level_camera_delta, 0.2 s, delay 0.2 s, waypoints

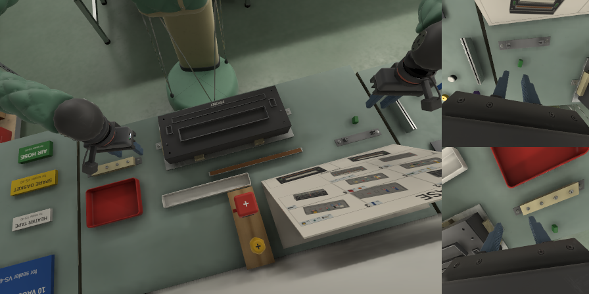R -323 585 206, 1 100 0, -100 1 -7, 55. L 391 561 321, 0 100 0, -100 0 7, 28. Camera 665, -8 94 34, 100 8 0

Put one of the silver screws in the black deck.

R469528489500480500500 L500500500500499500500
